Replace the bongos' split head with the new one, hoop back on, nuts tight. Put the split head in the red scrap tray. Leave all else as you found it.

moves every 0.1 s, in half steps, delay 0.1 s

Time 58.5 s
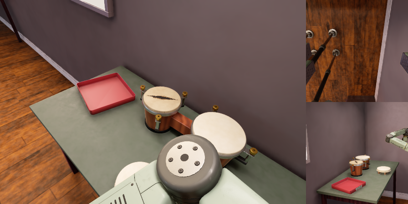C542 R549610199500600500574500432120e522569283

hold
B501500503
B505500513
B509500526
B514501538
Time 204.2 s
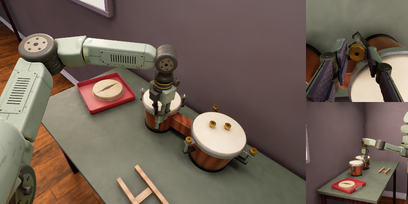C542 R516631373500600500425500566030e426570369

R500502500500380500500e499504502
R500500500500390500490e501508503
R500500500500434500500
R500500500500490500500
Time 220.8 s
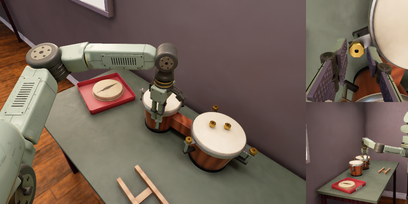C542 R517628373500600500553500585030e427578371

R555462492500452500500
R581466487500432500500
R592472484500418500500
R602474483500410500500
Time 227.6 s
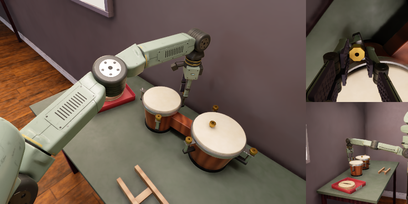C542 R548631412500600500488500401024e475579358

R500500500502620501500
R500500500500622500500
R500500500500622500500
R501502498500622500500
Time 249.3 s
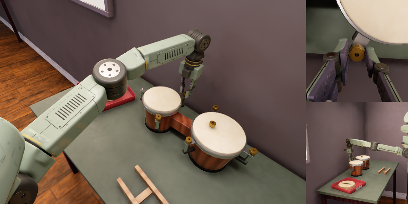C542 R548631412500600500422500563023e476581359

hold
hold
R501492498
R500474496
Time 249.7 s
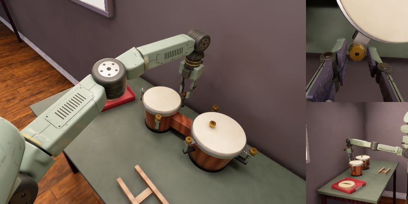C542 R548631412500600500423500564029e475581359

R507462483500506500511
R515456462500514500500
R523462440499520502500e494466494
R531464421499526502500
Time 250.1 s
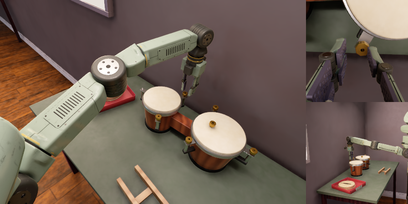C542 R550624408500600500426500567034e475578358

R536470412500530500500
R539476405500532500500
R539482405500532500500
R540486403498532499500
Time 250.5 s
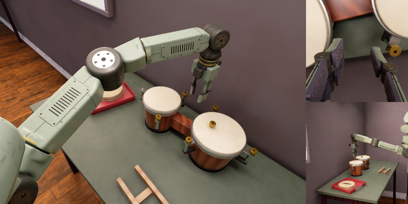C542 R557618391500600501441499581040e474571357

R538492406498532499500
R537498408499532502500
R530508423499526502500
R524518442498520499500
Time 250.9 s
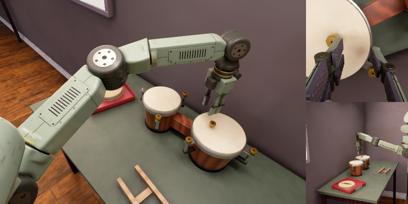C542 R564616371500600501462499592040e477569354

R512520470498510499500
R504510489
R502504497
hold
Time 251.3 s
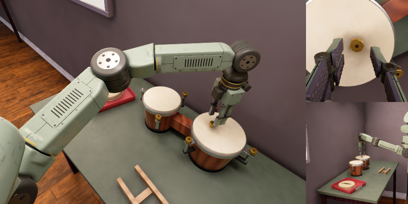C542 R568619363500600500470500595040e479570353

hold
R500508500500480500494
R500514500500458500500
R499520502500448500500
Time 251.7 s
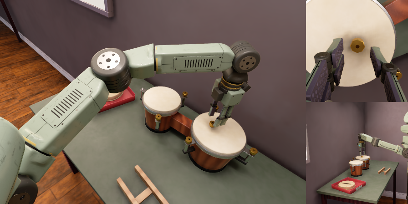C542 R568620363500600500462500592039e479570353

R499522502500452500494
R500524500500470500500
R500522500500488500489
R500514500500496500500
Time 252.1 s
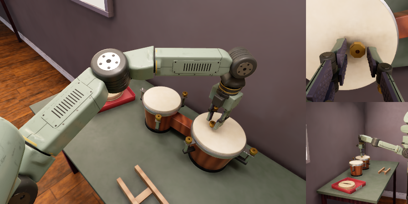C542 R568625363500600500437500578030e478571354

hold
R500502500500500500494
hold
hold
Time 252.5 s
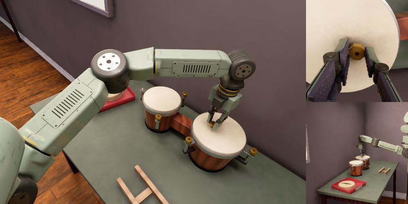C542 R568626363500600500437500577024e478572355

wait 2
R497482501
R493466505500502500500
R477460519500510500500
R458470533500518500500
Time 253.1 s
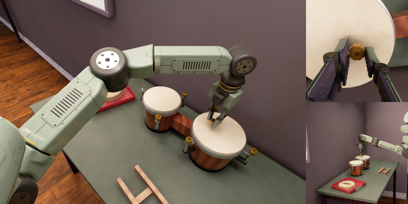C542 R567622364500600500438500578024e477570354

R438480552500526500500
R422488564500532500500
R416492570499534502500
R414498570499534502500
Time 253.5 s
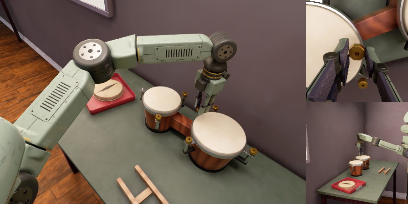C542 R553618375500600501455500589024e466568360

R415500569499536502500
R413502572500536500500
R415502571500536500500
R414504570500536500500
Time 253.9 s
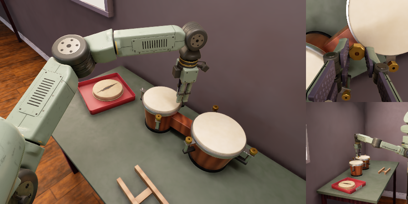C542 R535618390501600500479500598024e450568366

R414506570499536502500
R413508572500536500500
R415512571500534500500
R416514570502534501500
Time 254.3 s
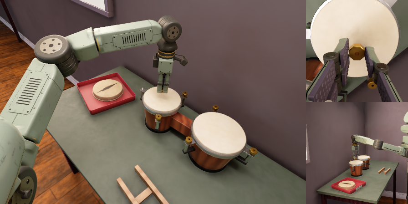C542 R517619405501600500505500600024e436571369

R417516568502534501500
R426520561500532500500
R445526544500524500500
R469528526502514501500
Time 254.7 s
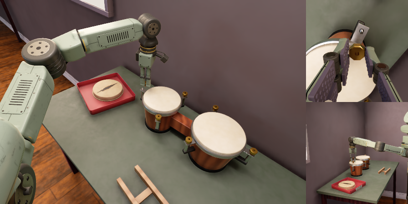C542 R500623418501600500528500596024e426574370

R488518509
hold
R500500500
hold
hold
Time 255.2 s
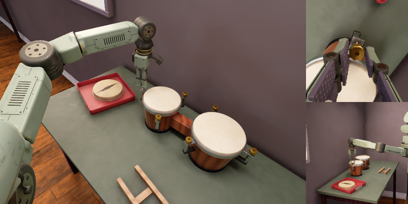C542 R498626420500600501531499595024e423576371

R501504498
R501508498
R501510498
R500510500
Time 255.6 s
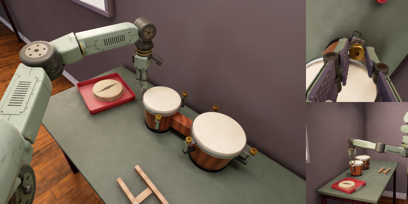C542 R498627420500600501531499595024e423577371

R500510500
R500512500
R500512500
R500510500499508502500
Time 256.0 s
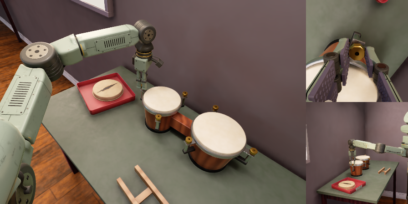C542 R498630420500600501531499595024e422578371

R500504500499548502500
R500504500500590500500
R500504500498614499500
R499504502500616500500
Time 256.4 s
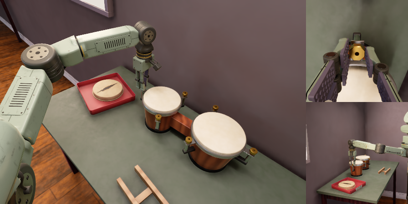C542 R498630420500600500567500574024e422579371

R502504501500620500500
R502504501500620500500
R502504501500618500500
R501504503500622500500
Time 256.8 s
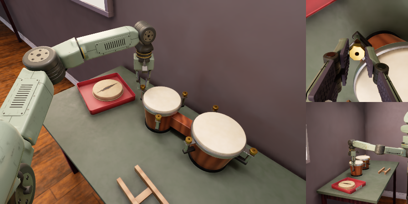C542 R498630420500600500600500498024e423582372

R502504501500620500500
R502504501500612500500
R502504501500572500500
R502504501500528500500
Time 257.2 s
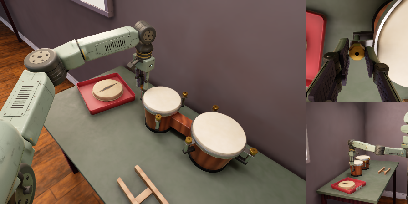C542 R498630420500600500568500427024e423583372

hold
hold
R500500500
hold
hold
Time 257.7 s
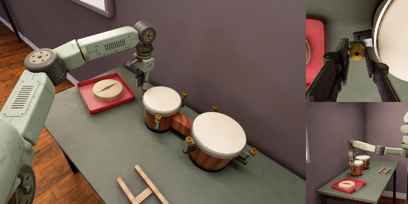C542 R498630420500600500564500423024e423584372

hold
R502502501500494500510
R502504501500482500506
R502504501500444500500
R500500500500408500500
